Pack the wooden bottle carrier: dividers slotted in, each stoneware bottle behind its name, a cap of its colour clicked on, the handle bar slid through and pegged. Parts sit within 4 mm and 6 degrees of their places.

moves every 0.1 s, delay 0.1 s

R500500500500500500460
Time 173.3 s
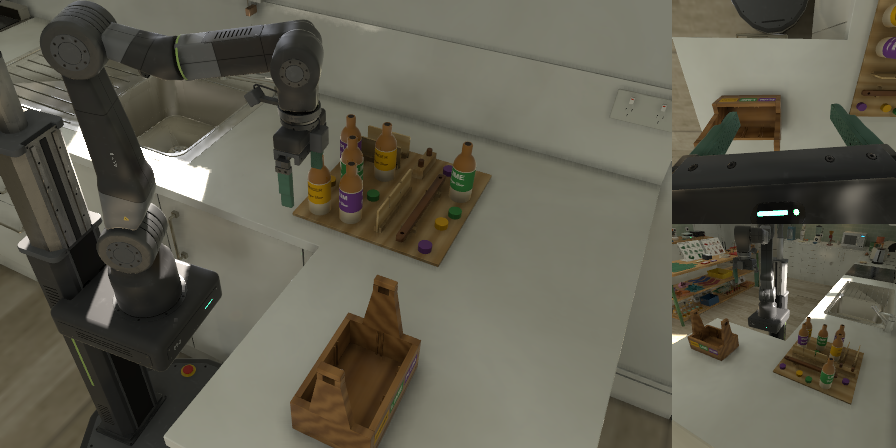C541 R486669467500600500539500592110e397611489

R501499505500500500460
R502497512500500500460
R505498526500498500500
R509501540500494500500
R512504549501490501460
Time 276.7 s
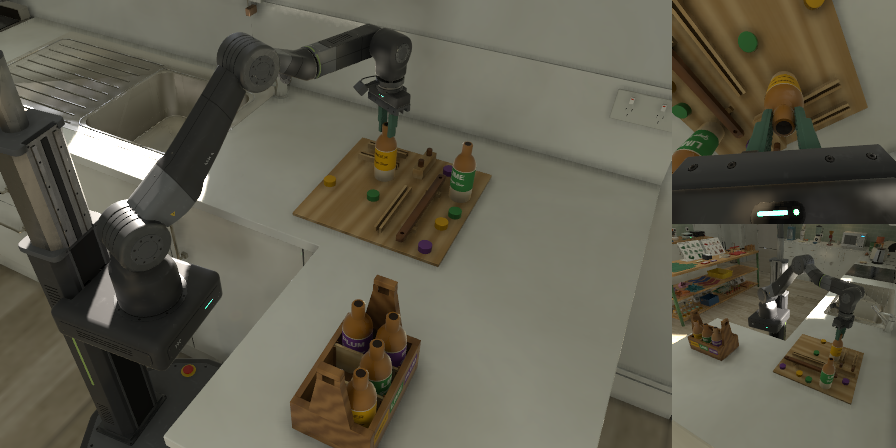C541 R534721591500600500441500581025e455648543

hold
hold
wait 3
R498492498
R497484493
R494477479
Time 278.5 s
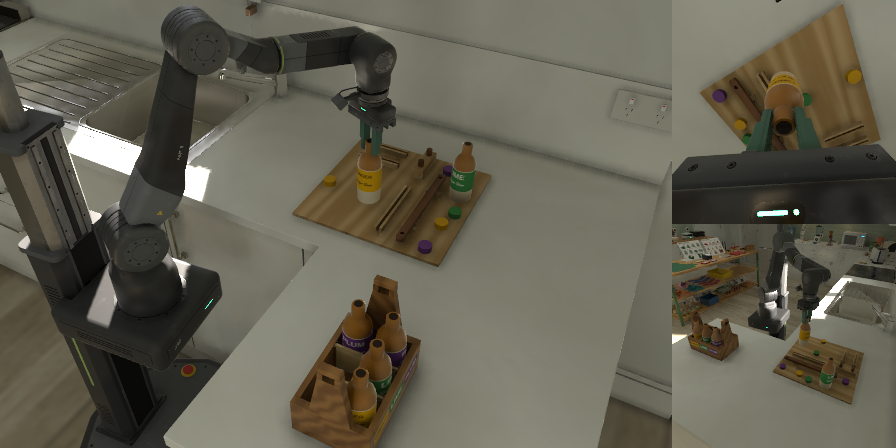C541 R520705544500600500438500579025e435622513

R483490450500498500500
R483489450500497500500
R483489449
R483489449499498500500
R483489450499498500500
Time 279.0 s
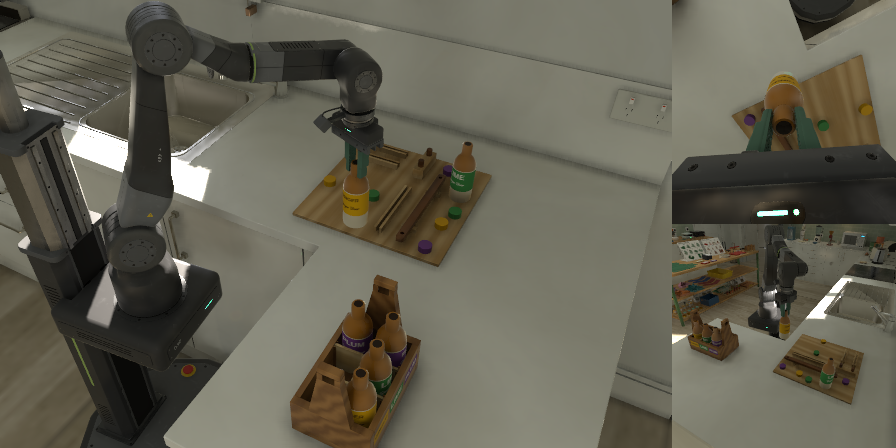C541 R511700516500600501435500576025e423616500

R482488451500498500500
R481488450500498500500
R481487450500498500500
R482487450500497500500
R482487451
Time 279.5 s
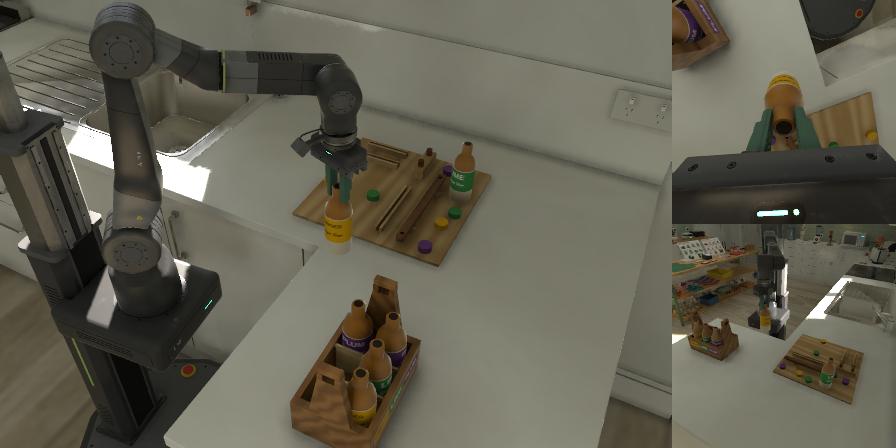C541 R501695489500600501432500573025e412612492

R483488450499498500500
R484488450499497500500
R486489449
R491491448500498500500
R494495447500498500500
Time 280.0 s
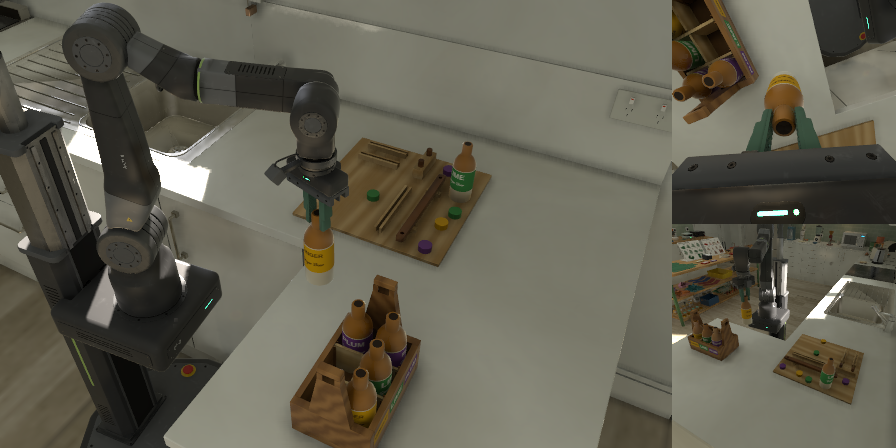C541 R492689462500600500429500570025e405612488

R498499446499498500500
R501502446499498500500
R505504447
R507506448500499500500
R508508449
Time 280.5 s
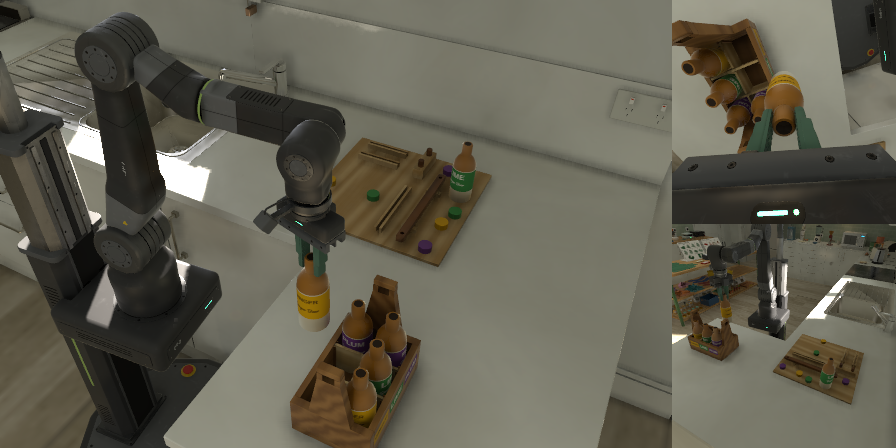C541 R491690433500600500426500568025e415613481

R508510452
R507510459
R506509469
R504507481
R502506490
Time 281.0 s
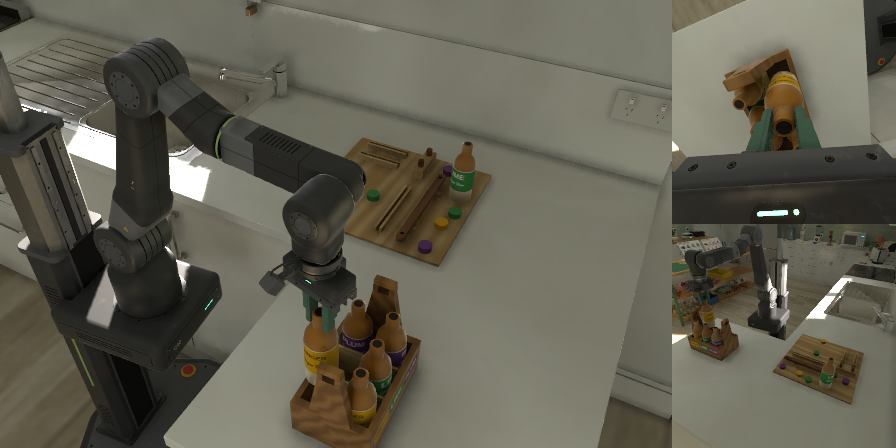C541 R495696409500600501426500567025e427618469

hold
R500499500
hold
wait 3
R500497502
hold
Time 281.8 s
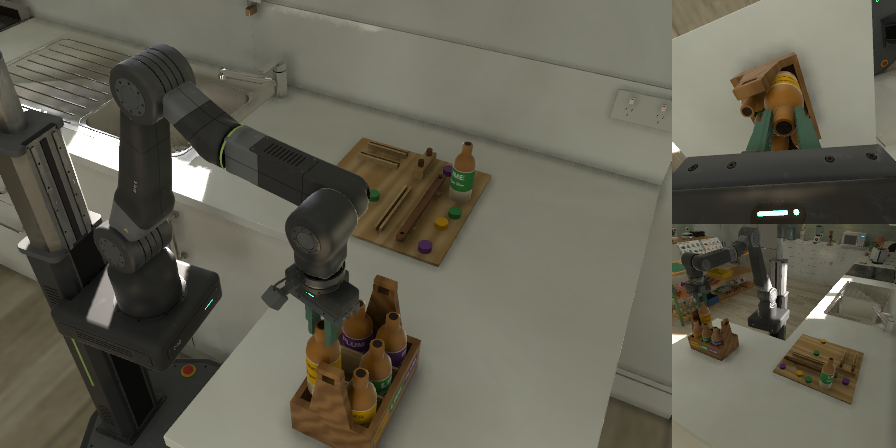C541 R496698406500600500426500567025e429619467

hold
hold
R499504502
R498510502499500500500
R498513501
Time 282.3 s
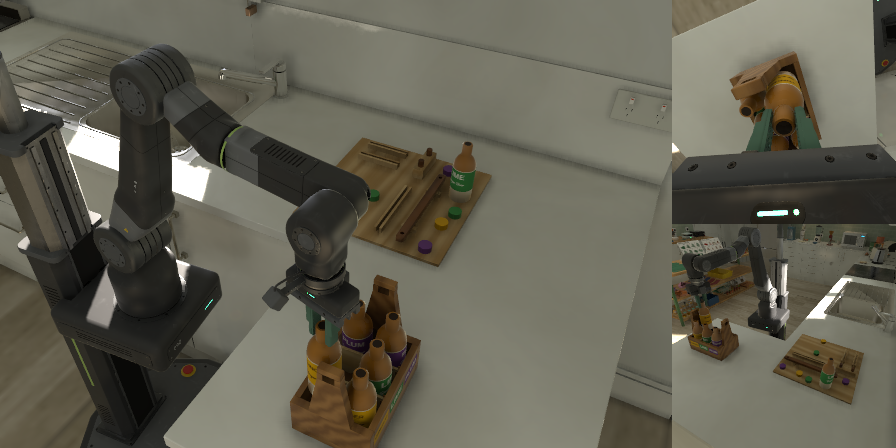C541 R496700406500600500426500567025e429619467

R498514501
R499520501
R499526501
R499528501
R499526501
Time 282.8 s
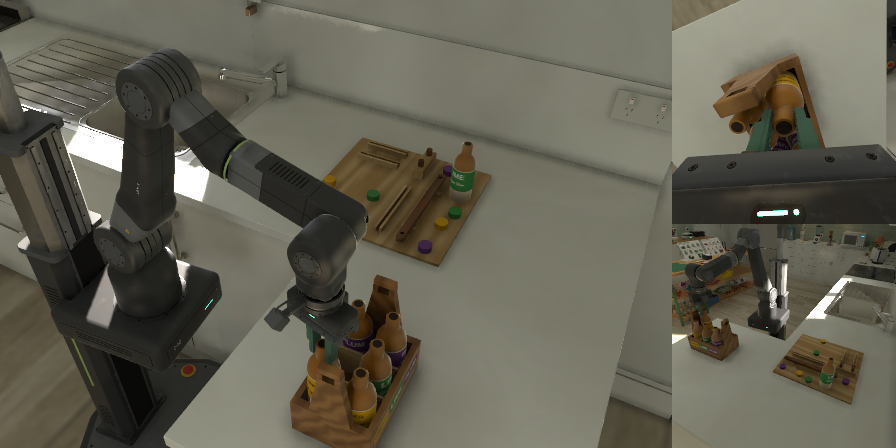C541 R496712406500600500426500567025e432620466

R499519501
R499511501
R499503501
hold
hold
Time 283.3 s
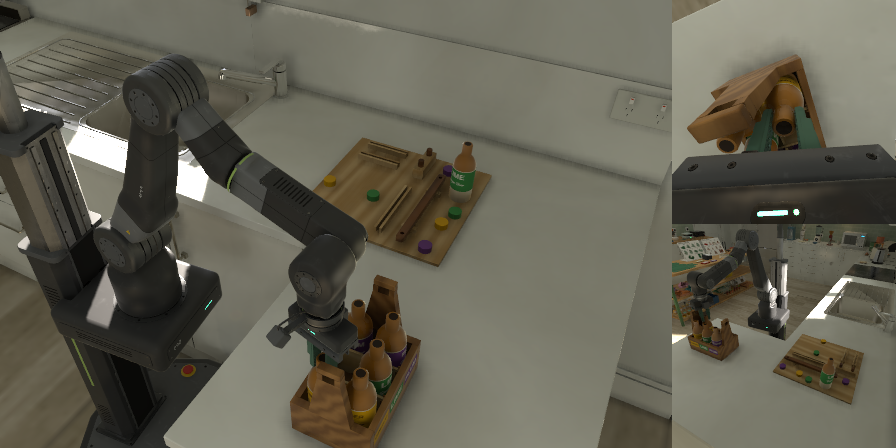C541 R496720406500600500426500567025e435622464

R499500501500500500515
hold
hold
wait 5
R499491501
R499483501
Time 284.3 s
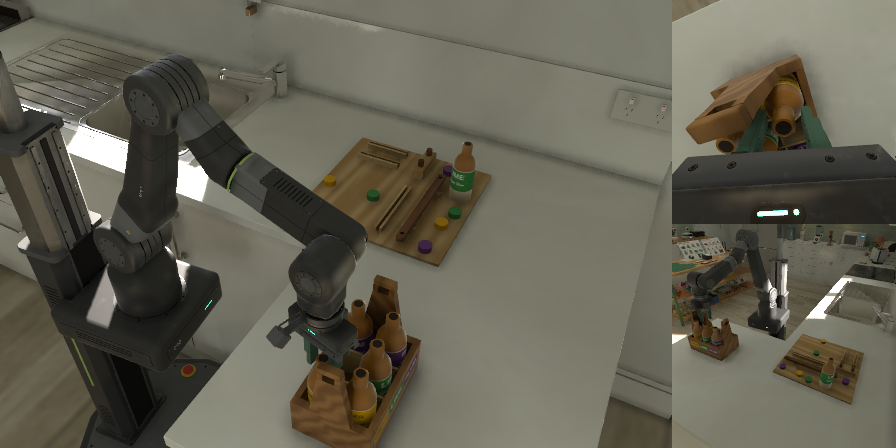C541 R496720406500600500426500567040e435622464

R501478504
R503477509
R509477522
R514478535501501499508
R518480543502502498500
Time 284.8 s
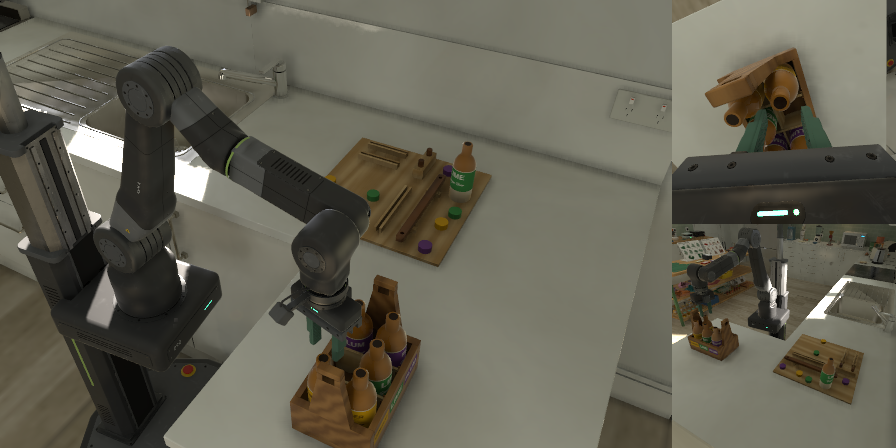C541 R498710411500600500426500567040e431620468

R519481546502503498500
R520482547503504497500
R520483547504504497500
R521484546504505497500
R522486546504505496500
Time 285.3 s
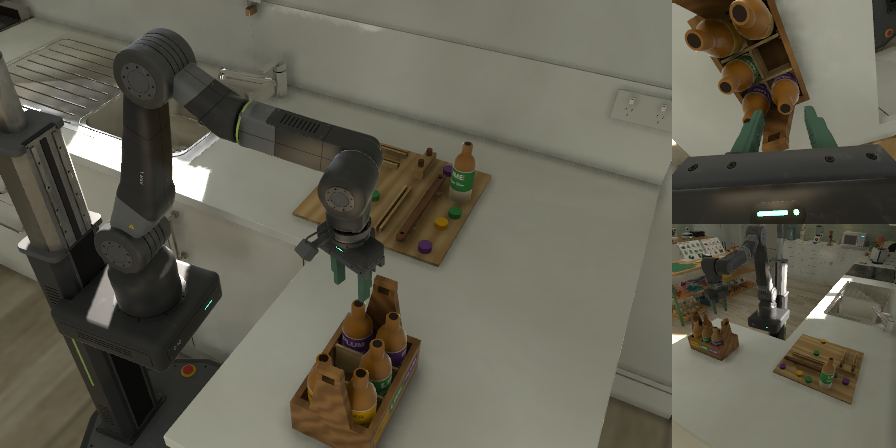C541 R509699436504600504430500572048e428617478

R522487547504505496500
R523488547503505496500
R524492546503505496500
R525497546503505496500
R526502545503505496500
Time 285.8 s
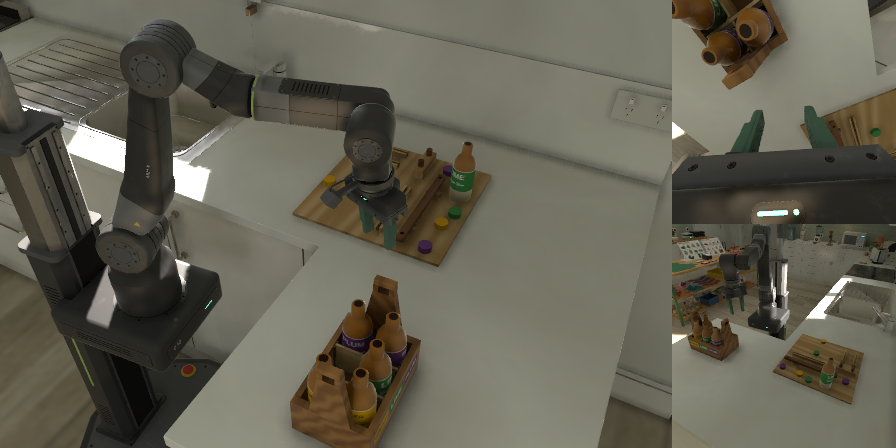C541 R522693461512599508438501578048e429617484

R527505545503505496500
R527507545503505496500
R526507545504505496500
R525507545504505496500
R525505545503505495500
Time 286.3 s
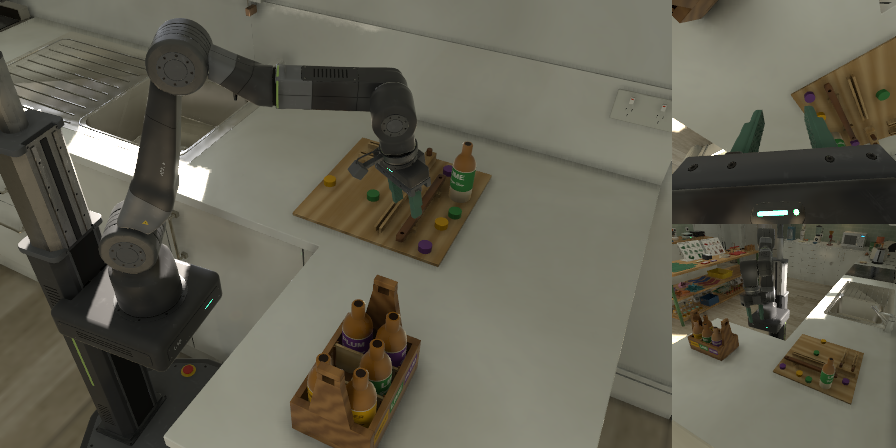C541 R538696486519597512446500584048e436619491

R525505545503505494500
R525504546503505493500
R525504546504504493500
R525503546504504493500
R524503545504505493500
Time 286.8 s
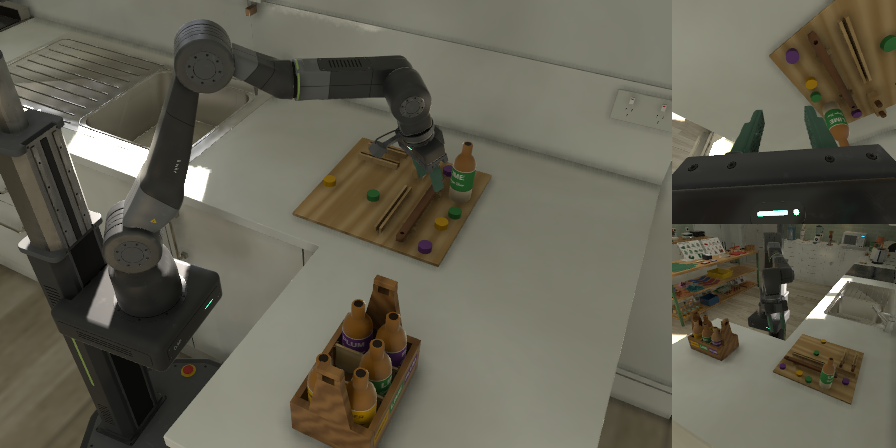C541 R552699512531594515454501589048e444624500

R524502546504504493500
R524502546503503494500
R524503546502503494500
R524503545502502495500
R523503545502501496500
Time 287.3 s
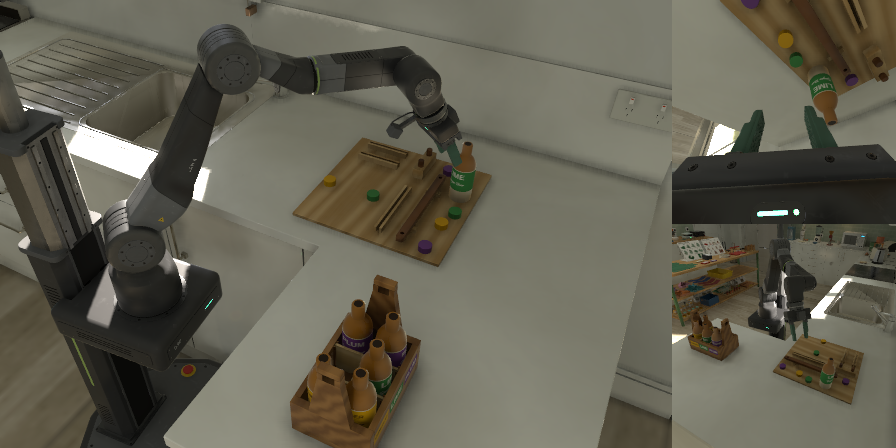C541 R567702538542589517461501592048e453631511

R522504545
R522504545501500498500
R520504540
R515505532
R510504521
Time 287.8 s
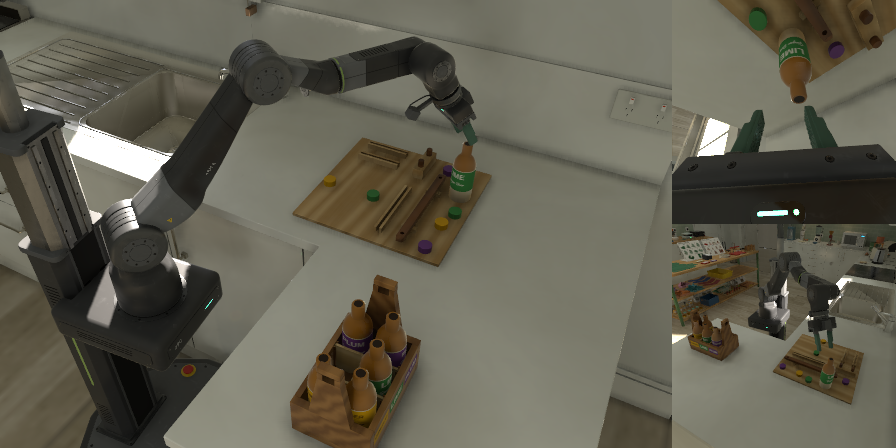C541 R580704562545587518462500592048e465645525

R505503512
R501501505
hold
hold
hold
hold
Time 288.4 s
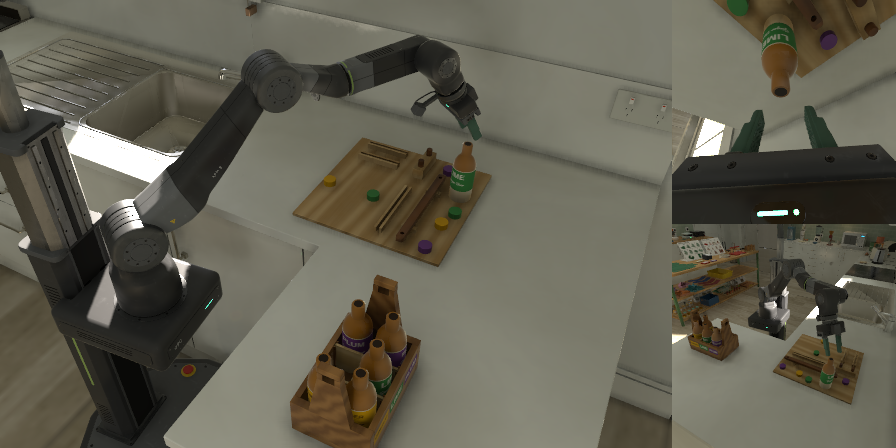C541 R583706569546587519462500592048e468651529

hold
R498498498
R498498497
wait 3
R499504500
R499510500500499499500
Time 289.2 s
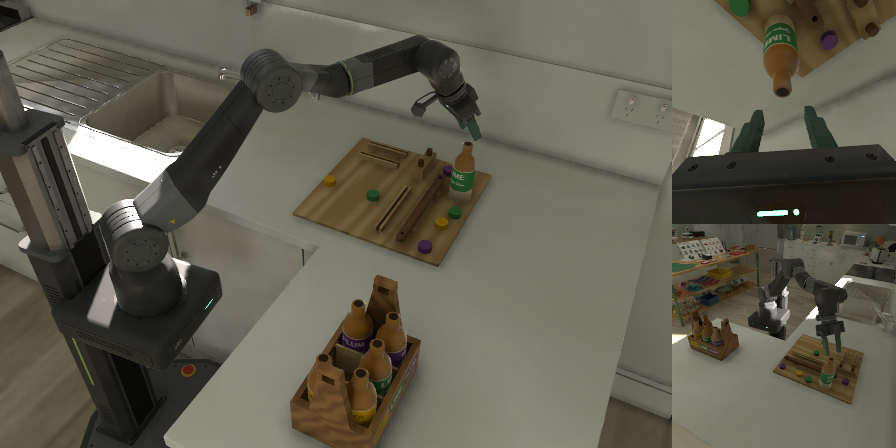C541 R583706568546587519462500592048e468650529

R499518499
R499522499
R499521499501500500500
R499515500
R498510499
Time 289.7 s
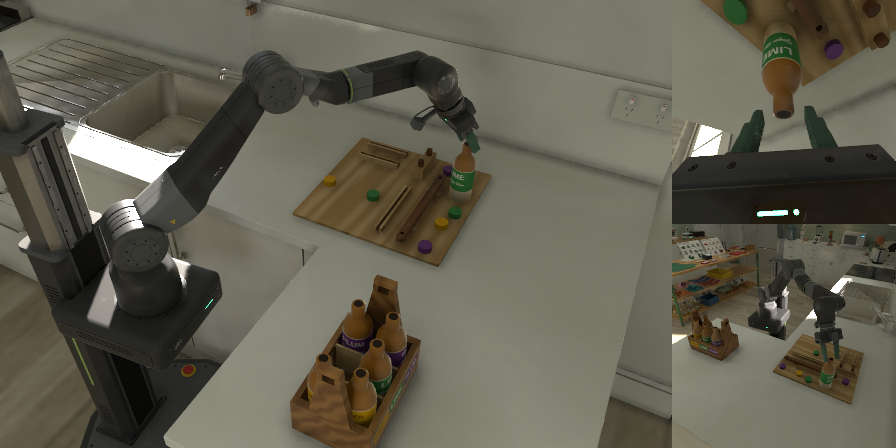C541 R584716569546586520461500592048e469651529

R498507500
R498504499
hold
hold
R499498500500500500460
